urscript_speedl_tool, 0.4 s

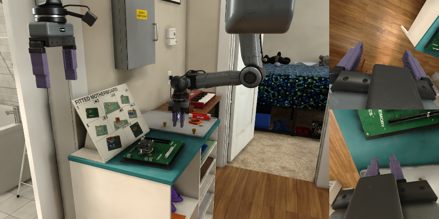R 68 448 1254, -1 100 -1, -95 0 32, 27. L -247 102 605, 0 100 0, 24 0 97, 94. Base. Camera 1321, 0 28 96, 100 0 0

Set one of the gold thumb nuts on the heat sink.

speedl(in_tool([-0.207, -0.097, 0.014, 0.01, 0.00, -0.02]), a=5) # right
rq_move(181) # right
speedl(in_tool([0.000, 0.000, 0.000, 0.00, 0.00, 0.00]), a=5) # left
rq_move(0) # left
set_base([0.000, 0.000, 0.000])
